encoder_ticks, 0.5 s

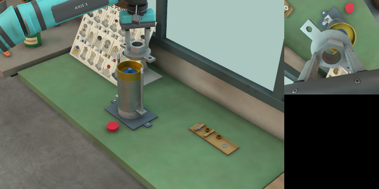R joints 13 24 56 0 101 -78, 853 -186 1086, 0 0 -100, -90 43 0, 52. Camera 85 -1229 1779, 50 66 -57, 80 -60 0
2198,2316,2680,2047,3193,1162,52

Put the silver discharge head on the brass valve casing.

2194,2279,2747,2048,3166,1176,40
